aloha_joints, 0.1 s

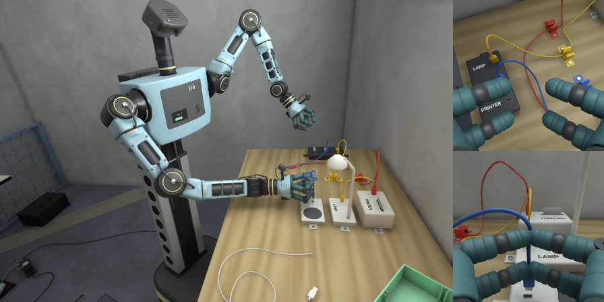R joints 33 2 -74 63 -82 -39 -151, 579 126 83, 89 45 5, 45 -89 1, 0, tips 19 -4 109, 19 7 110, -19 6 109, -19 -6 109. L joints -15 147 -33 134 149 21 79, 434 419 172, 67 5 -74, 7 -100 0, 27, tips 19 22 109, 19 -22 109, -19 -22 109, -19 21 109. Torso joints 735. Base. Camera 860 -629 617, -60 67 -43, 77 62 -11
[-0.264, 2.570, -0.584, 2.334, 2.592, 0.368, 1.378, 0.24, 0.019, 0.022, 0.109, 0.019, -0.022, 0.109, -0.019, -0.022, 0.109, -0.019, 0.021, 0.109, 0.581, 0.028, -1.293, 1.095, -1.428, -0.674, -2.636, 0.00, 0.019, -0.004, 0.109, 0.019, 0.007, 0.110, -0.019, 0.006, 0.109, -0.019, -0.006, 0.109, 0.735, 0.000, 0.000, 0.000]

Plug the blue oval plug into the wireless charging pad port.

[-0.264, 2.570, -0.584, 2.333, 2.592, 0.368, 1.378, 0.24, 0.019, 0.022, 0.109, 0.019, -0.022, 0.109, -0.019, -0.021, 0.109, -0.019, 0.021, 0.109, 0.590, 0.018, -1.313, 1.057, -1.464, -0.681, -2.583, 0.00, 0.019, 0.008, 0.099, 0.019, -0.011, 0.093, -0.019, -0.010, 0.094, -0.019, 0.010, 0.093, 0.735, 0.000, 0.000, 0.000]
